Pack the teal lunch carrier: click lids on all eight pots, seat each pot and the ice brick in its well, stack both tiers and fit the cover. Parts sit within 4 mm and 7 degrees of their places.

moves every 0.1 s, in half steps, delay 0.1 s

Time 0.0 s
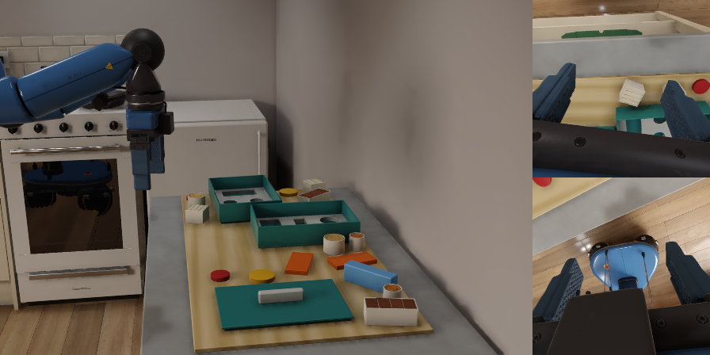C516 R444585543500600500491500400094e368546531 L420603664500600500509500600094e347568640

hold
B501500502
B504498506
R500500500 L500500500 B507497512
B511495519
B515494525
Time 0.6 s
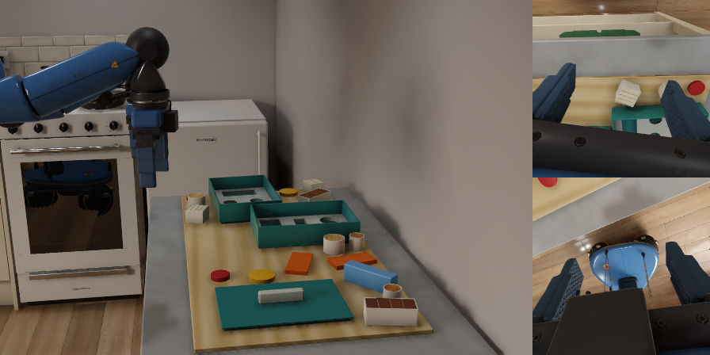C516 R447585546500600500493500400094e370546532 L419603666500600500507500600094e347568641

B518493530
B521492534
B524491540
B526490544
B528489547
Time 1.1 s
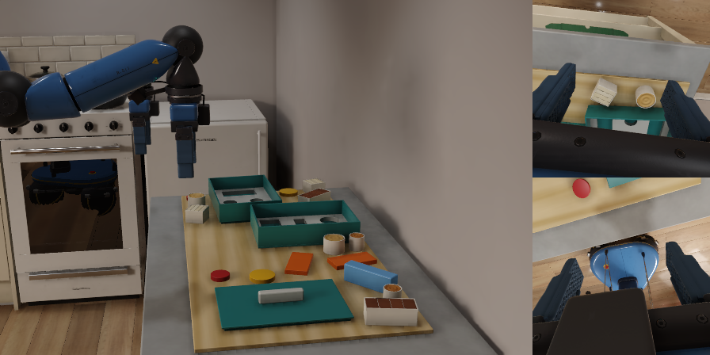C516 R461585563500600500507500400094e385546538 L417603678500600500493500600094e349568643

B531489550
B532489553
B532488554
B533487554
B533488555
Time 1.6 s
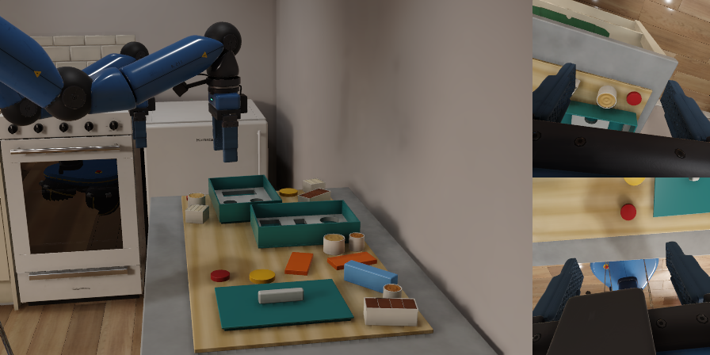C516 R478585591500600500527500404094e408546552 L412603695500600500473500596094e352568648

B532488554
B531488552
B531489551
B529490548
B527490544
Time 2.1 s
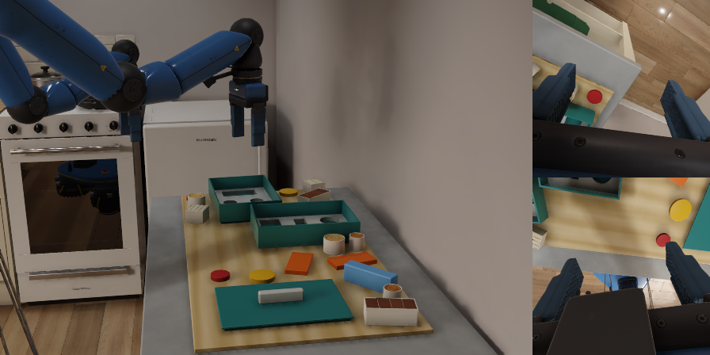C516 R488585623500600500546500411094e428546570 L402603712500600500454500589094e353568652

B524490541
B521491536
B518493531
B515494525
B512495520
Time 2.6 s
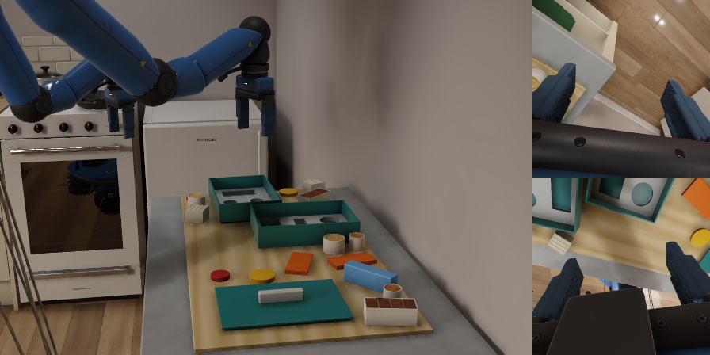C516 R492585646500600500558500418094e440546586 L394603722500600500442500582094e354568656

B508497514
B504499507
hold
hold
hold
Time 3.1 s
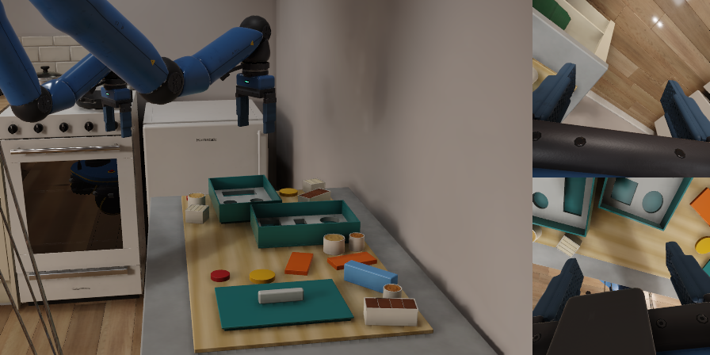C516 R492585652500600500561500421094e443546591 L392603724500600500439500579094e354568657

hold
hold
hold
R497500488502500499468 L500498500504504498500
R492498471503500497500 L499492498506508499500
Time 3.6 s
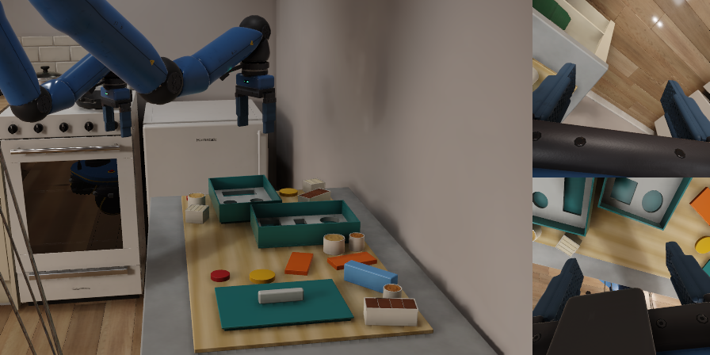C516 R492585651500600500561500421094e443546591 L392603724500600500440500580094e354568657

R488498451510500489500 L499484498511514500500
R483500431517500484500 L499478498513522499500
R479502415516500482500 L500474496513530501500
R475502406514500483500 L502470495514532503500
R475506402510500487500 L504470494513534505500
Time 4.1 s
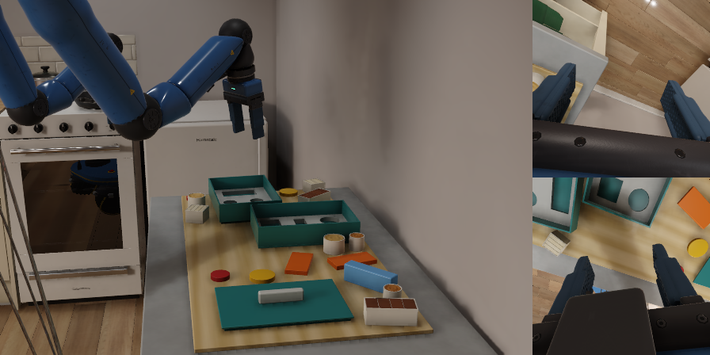C516 R487585634513598512561502421062e434561576 L392598723502599511457490590094e353570654

R475508402504500489500 L504472494513534505500
R474510400504500489500 L506474493512532503500
R475512397503500492500 L507474491514532503500
R475516397500500496500 L508472488513534505500
R475522402497500499500 L509474485511534506500
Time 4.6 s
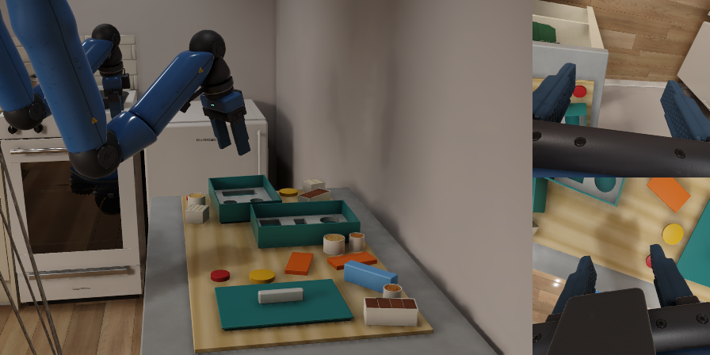C516 R480587606522596518561501421062e418574553 L393590721503597524489477597094e352571650

R479530415495500504500 L513476484511534504500
R484536433494500507500 L512480482511534504500
R491534458495500504500 L514482481509536505500
R495526483 L515484480506536504500
R498516494498500501500 L517486479506536504500
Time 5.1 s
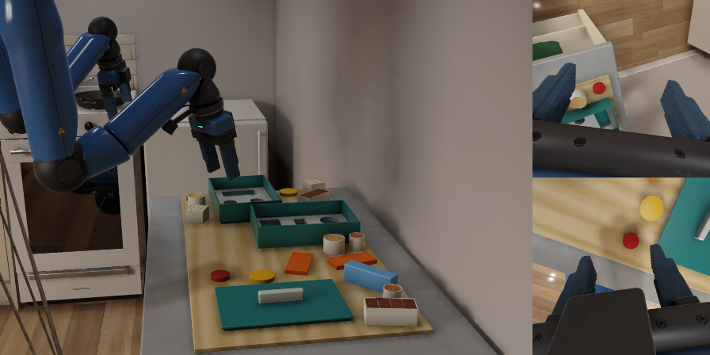C516 R475596588519597516561500421062e405577541 L397584716508595531523468592094e351573645

L517488478506536504500
L518490475505536502500
L517492473503534503500
L517494473502534504500
L518496475501536502500
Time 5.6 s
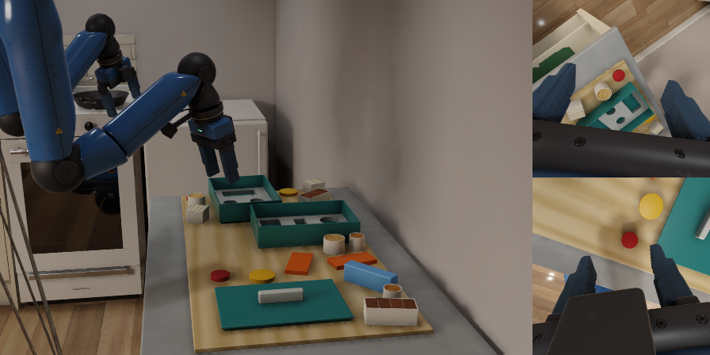C516 R475597588519597515561500421062e404577540 L402581709516594531554465577094e350574642

L515498478502532499500
L512498482502526499500
L510498487500518500500
L508500492500512500500
L503500497500506500500
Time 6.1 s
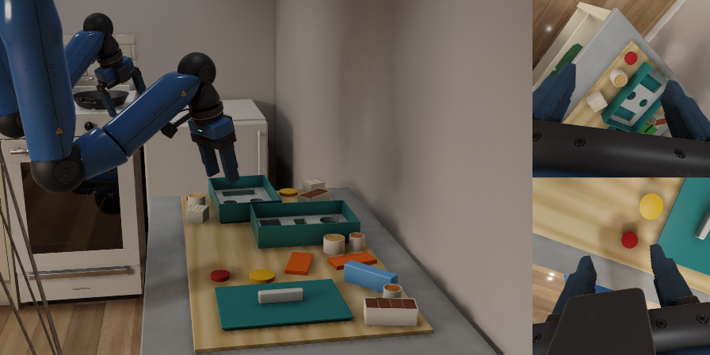C516 R475597588519597515561500421062e404577540 L405581704523593528571464561094e349574640

hold
hold
L500500500
R500504500 L500506500
R500516500e500516500 L500516500e500516500
R500528500e501532502 L499526498e502530504
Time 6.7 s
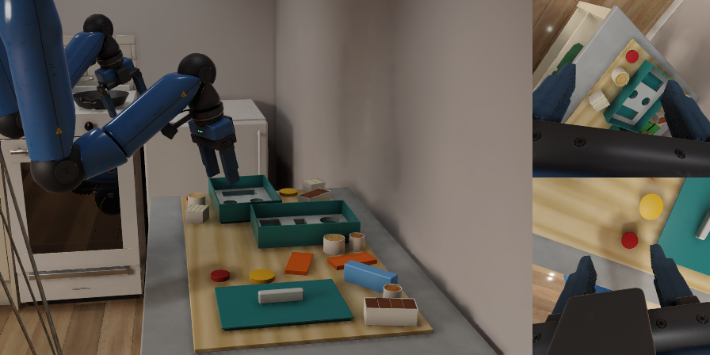C516 R475598588519597515561500421062e404577540 L405582704524593527572464560094e349574640

R500536500e500540500 L500536500e501540502
R500544500e497540499 L501544502e499540498
R500550500e495540498 L500550500e496542495
R500544500e497540499 L499544498e497540497
R497538499e500540500 L499540498e500540500
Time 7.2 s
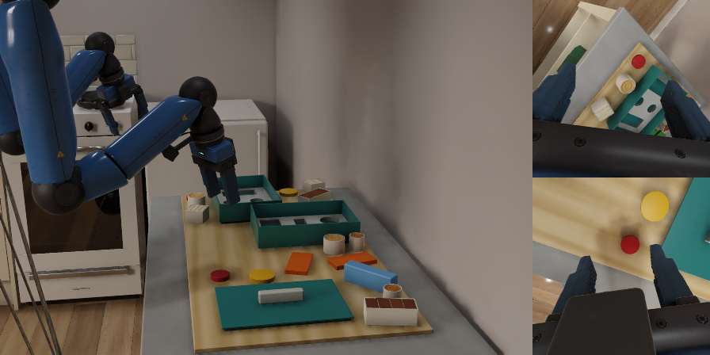C516 R475610588519597515561500421062e404587540 L405594704524593527572465560094e349585640

R499538498e500540500 L500538500e501540502
R500540500e500540500 L500540500e501540502
R500542500e500540500 L500540500e500540500
R500538500e500540500 L500538500e501540502
R500538500e500540500 L500538500e501540502
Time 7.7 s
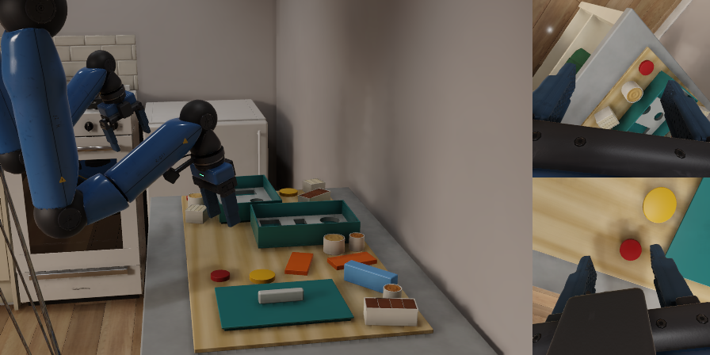C516 R475622588519597515561500421062e403598540 L405605704524593527572464560094e349596639

R500538500e500540500 L500538500e501540502
R500538500e500540500 L500538500e500540500
R500538500e500540500 L500538500e501540502
R500540500e500540500 L500540500e500540500
R500540500e500540500 L500540500e500540500
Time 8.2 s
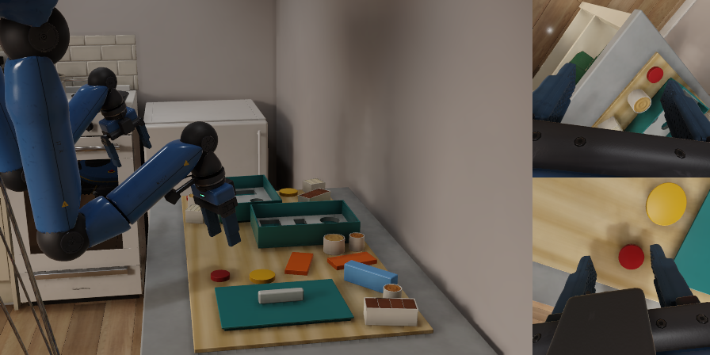C516 R475633588519597515561500421062e404610540 L405616704524593527572464560094e349607640

R499540498e500540500 L499540498e500540500
R499538498e500540500 L499538498e500540500
R500532500e503540501 L500532500e502538504
R500524500e506536504 L500524500e506534508
R500512500e503522503 L500512500e504520505
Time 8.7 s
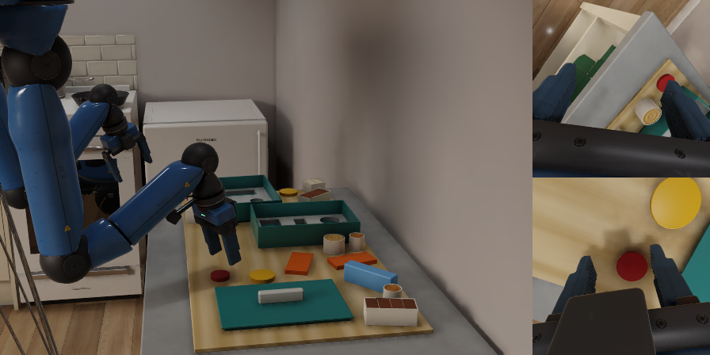C516 R475643588519597515561500421062e404621540 L405627704524593527572464560094e349618640

hold
hold
hold
hold
hold
R493504488
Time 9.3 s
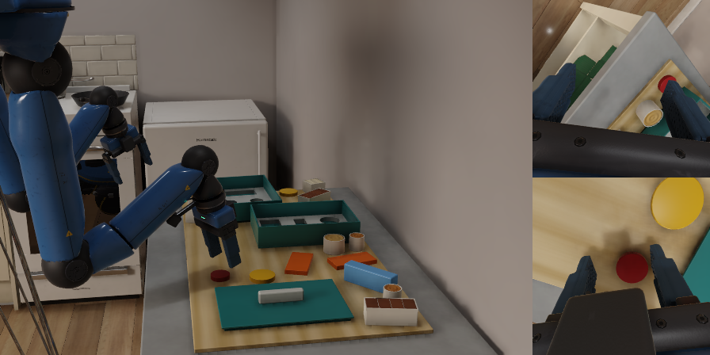C516 R475644588519597515561500421062e404624541 L405627704524593527572464560094e349621640

R486508478
R485518476
R489530481
R493530490
R499520498500500500460
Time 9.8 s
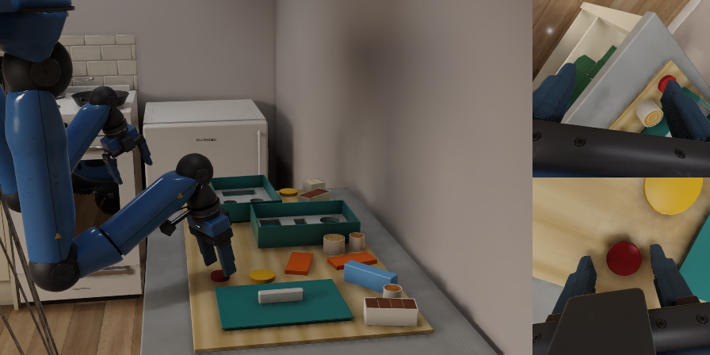C516 R472648583519597515561500421062e399624537 L405627704524593527572464560094e349621640

R500512500500500500460
R500508500500500500460
hold
R500500500500500500460
R500500500500500500460
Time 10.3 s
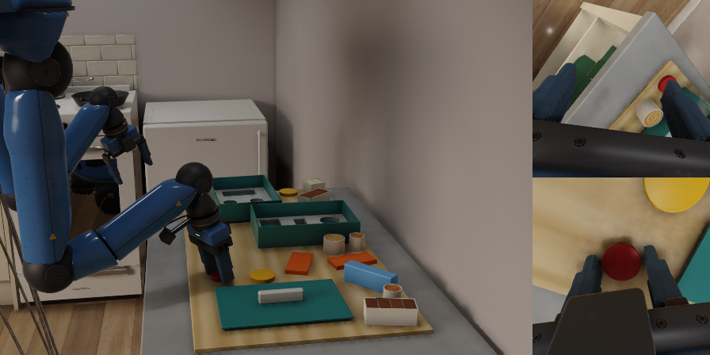C516 R472651583519597515561500421042e397624536 L406627704524593527572464560094e349621640

R500500500500500500490
R500500500500500500490
R500500500500500500490
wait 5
R500488500
R504474498
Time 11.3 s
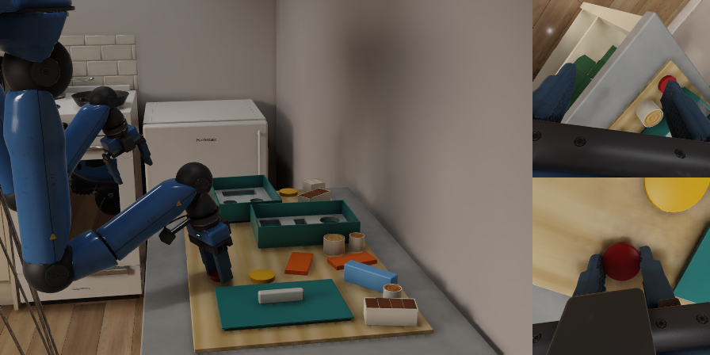C516 R472651583519597515561500421041e397624536 L405627704524593527572464560094e349621640

R517466493
R536464487
R560466478 L500500500
R579472470
R588478467
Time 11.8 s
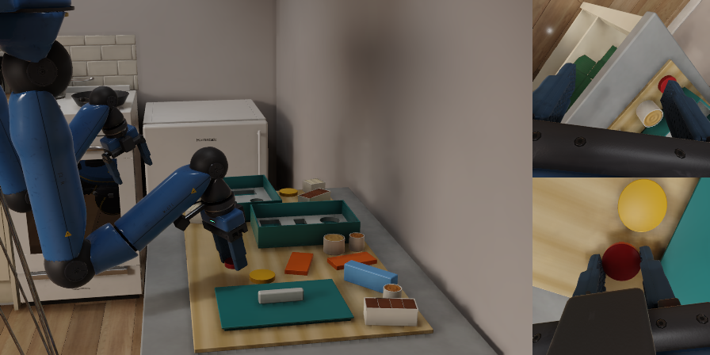C516 R482642579519597515561500421041e406624540 L405627704524593527572464560094e349621640

R593484464 L500500500
R593488464
R592488465
R592490467
R594492466
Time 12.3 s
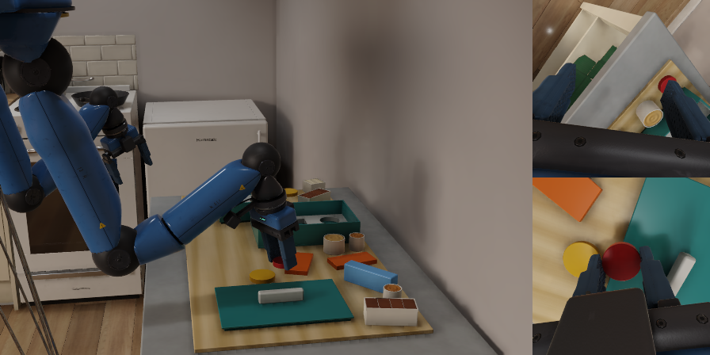C516 R508638569518597515561501421041e427620544 L405628704524593527572464560094e349621640

R593494464
R592496465
R594496466
R594496466
R592496467
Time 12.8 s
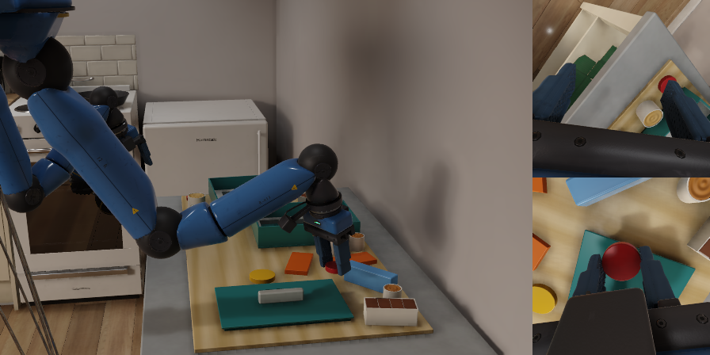C516 R535637559518597515561501421041e448610543 L405628704524593527572464560094e349621640

R591498468
R579498470
R566498476
R546500485
R528500490
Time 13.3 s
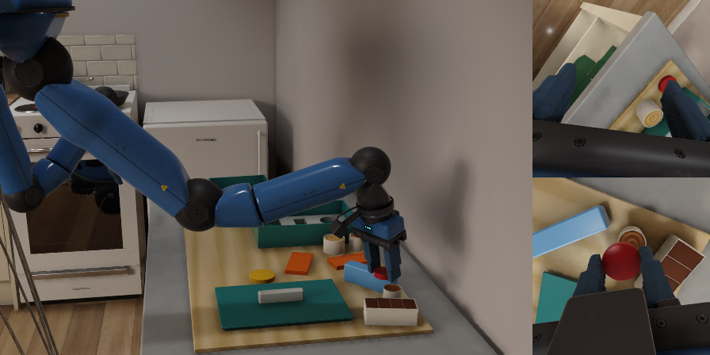C516 R556636551518597515561501421041e466596540 L406628704524593527572464560094e349621640

R512500497
hold
R498500501
R500500500
hold
R500502500
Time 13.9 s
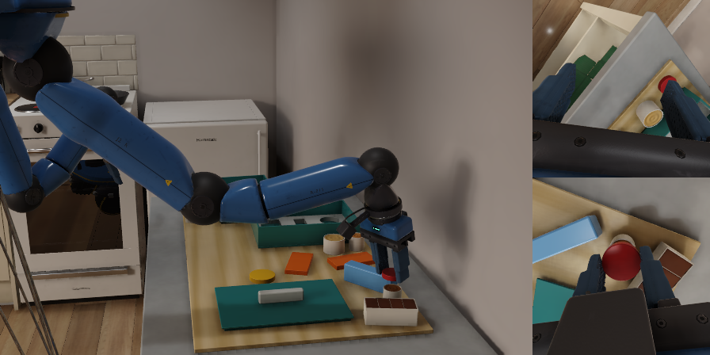C516 R559636550519597515561500421041e469592539 L405628704524593527572464560094e349621640

R501512502
R501522502
R501522502
R500520500
R500518500
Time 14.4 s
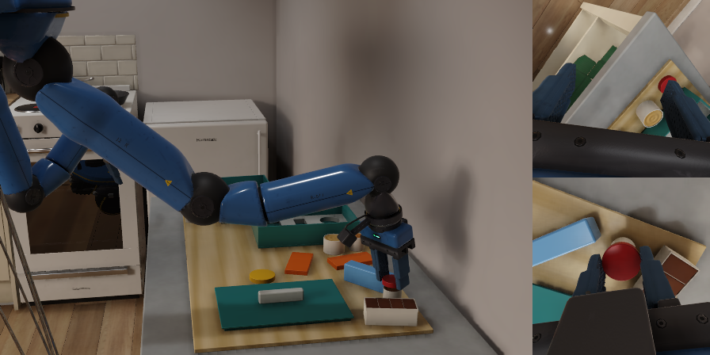C516 R559641550519597515561500421041e469593539 L405628704524593527572464560094e349621640

R500516500
R500518500
R500520500
R497526499
R497532499
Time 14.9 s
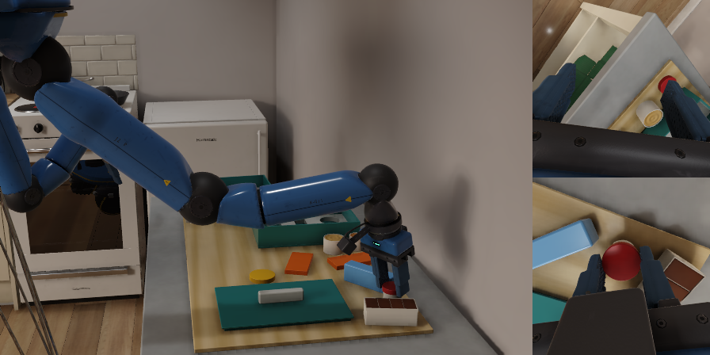C516 R559644550520597515561500421041e469593539 L405627704524593527572464560094e349621640

R497534499
R497530499
R497516499
R497502499
R498490501
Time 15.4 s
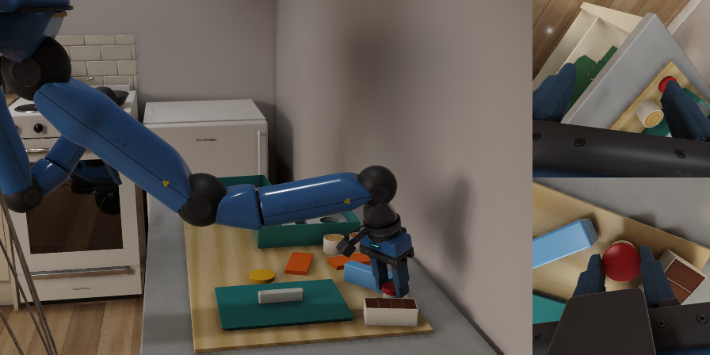C516 R559645550520597515561499421041e468593539 L405628704524593527572464560094e349621640

R498480501
R500470500
R497470499
R497482499
R500496500
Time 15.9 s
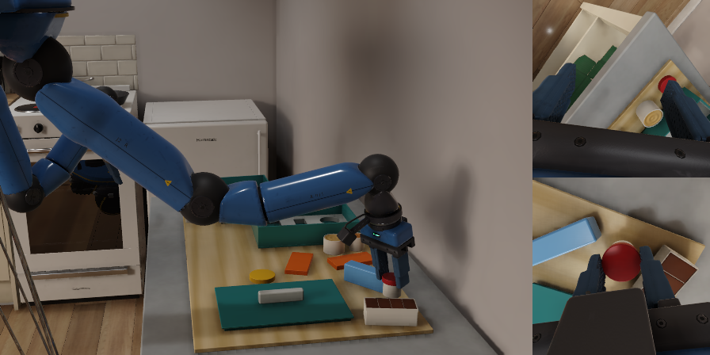C516 R559639550519597515561500421041e469593539 L405627704524593527572464560094e349621640

hold
hold
hold
R500508500
R500520500
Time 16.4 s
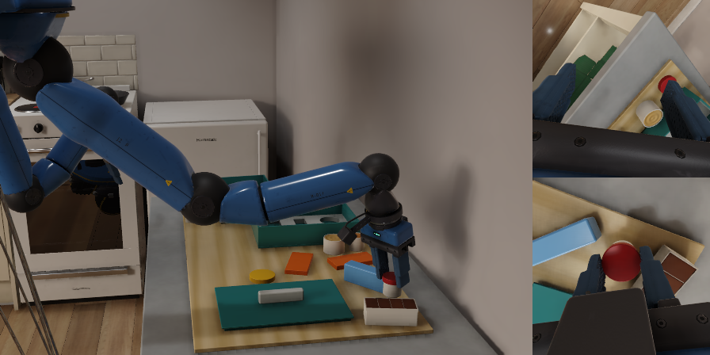C516 R559639550519597515561500421041e469592539 L405627704524593527572464560094e349621640

R500524500
R500520500
R500514500
R499508498499500498514
R497500499
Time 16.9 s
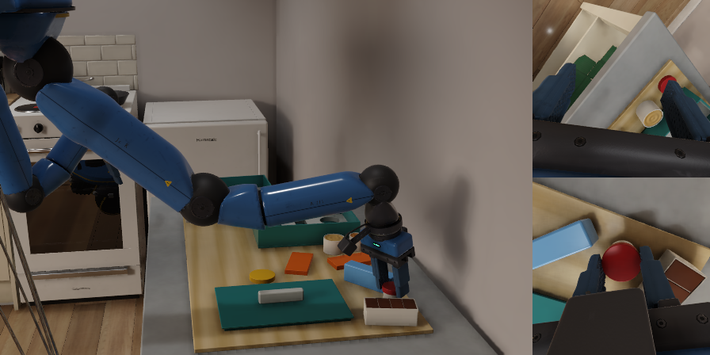C516 R559644550519597515561500421041e468593539 L406628704524593527572464560094e349621640

R498498501
hold
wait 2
R499498498
hold
hold
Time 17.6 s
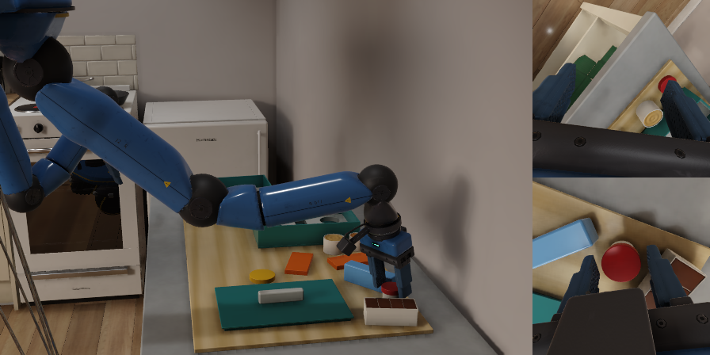C516 R559644550520597515561499421055e468593540 L405628704524593527572464560094e349621640

hold
R500486500
R497472503501498502500
R488464514499492503500
R473466529495484504515
R453476548494476507500
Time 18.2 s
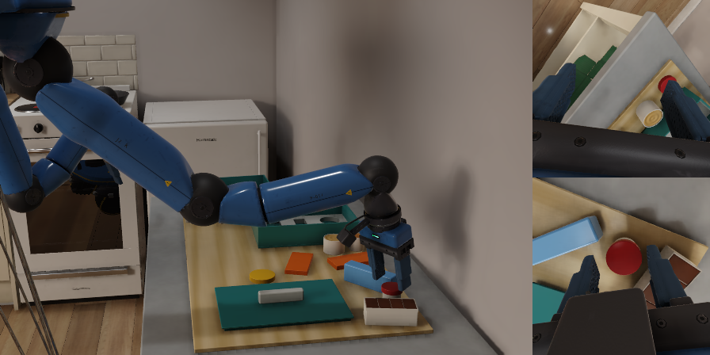C516 R558639551518597515563500423055e468593540 L406627704524593527572464560094e349621640

R440486567492470508500
R431494578492468508500
R426498580492468508500
R426504580491468508500
R426506580490466507500
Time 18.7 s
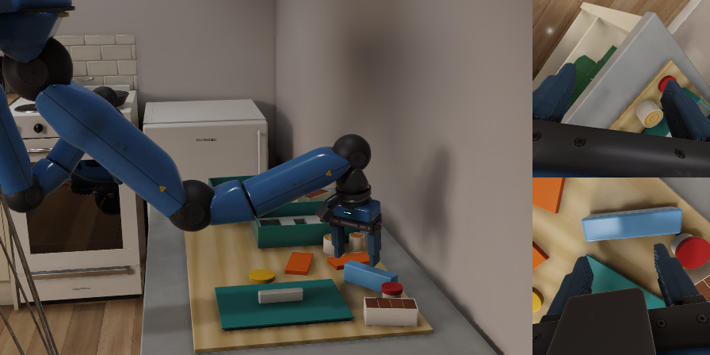C516 R542635569509599512582499443070e461599549 L405628704524593527572464560094e349621640

R427510579490466507500
R428516577489468505500
R437524566491472504500
R451530554493476503500
R470530532494482502500
